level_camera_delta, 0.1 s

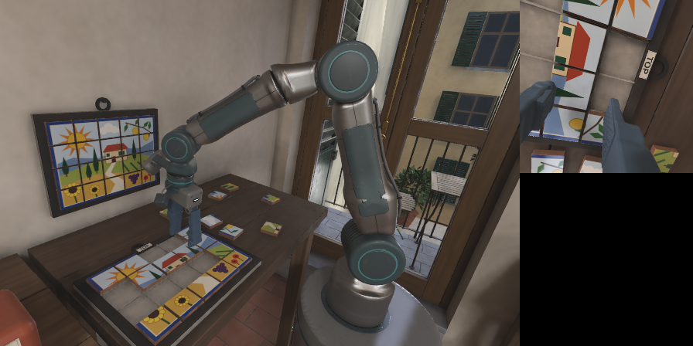R -183 410 608, -8 99 7, -82 -11 56, 61. Base. Camera 1332, 4 35 94, 99 -10 0

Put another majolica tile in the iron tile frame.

R515502552500501501500 B500500500
